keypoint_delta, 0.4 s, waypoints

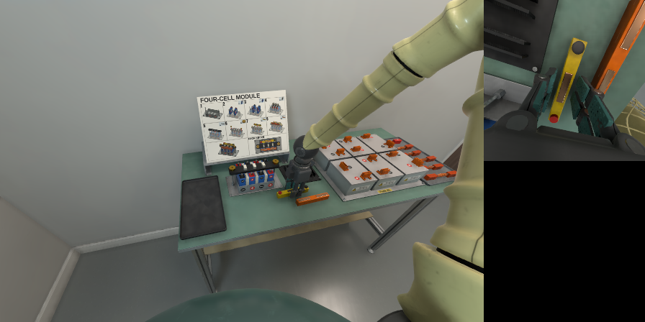R 225 599 507, 0 100 1, 26 1 -97, 36. Base. Camera 628, 0 65 76, 100 0 0

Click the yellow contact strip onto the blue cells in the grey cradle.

R499500501511500464492499533 B500500500
